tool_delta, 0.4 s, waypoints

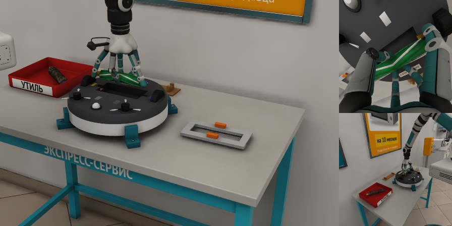R -150 575 1442, 0 100 0, 44 0 90, 37, tips 0 -27 146, 89 -29 145, 15 21 146, -15 21 146, -100 -33 140. Base. Camera 1561, 1 44 90, 100 -1 0

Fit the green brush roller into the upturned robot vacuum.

R500501527500500500486t500511495i500500500m497492498r503491496l499500499 B500499500
